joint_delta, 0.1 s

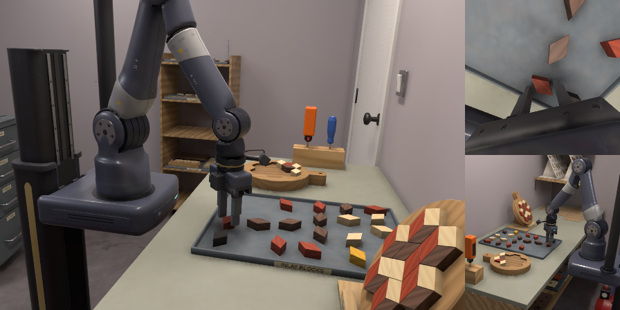R joints 14 28 117 1 36 -60, 366 -73 32, 0 1 -100, 72 -69 -1, 44. Torso joints 515. Base. Camera 513 -855 404, -17 95 -27, 98 19 4

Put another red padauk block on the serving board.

R501501500500500499460 B500500500
